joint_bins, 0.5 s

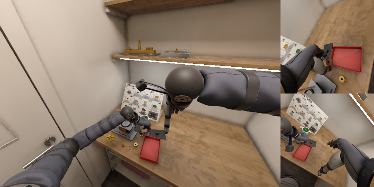R joints 116 15 -84 111 81 -96 95, 440 35 383, 0 0 -100, 100 0 0, 96, tips 15 -12 123, 21 106 124, 4 106 125, -13 107 122, -28 104 102. L joints 40 42 -39 105 60 -72 -3, 541 168 121, -1 0 -100, -71 70 1, 14, tips 15 -27 125, 15 -67 125, 6 -45 64, -10 -42 57, -22 -41 52. Torso joints 774. Base. Camera 135 34 653, 81 33 -48, 38 -93 0

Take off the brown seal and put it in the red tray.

128 128 128 128 128 128 128 255 128 128 128 128 128 128 128 128 128 128 128 128 128 128 128 111 109 110 127 93 144 143 0 128 128 128 128 128 128 128 128 128 128 128 128 128 128 128 128 128 128 128
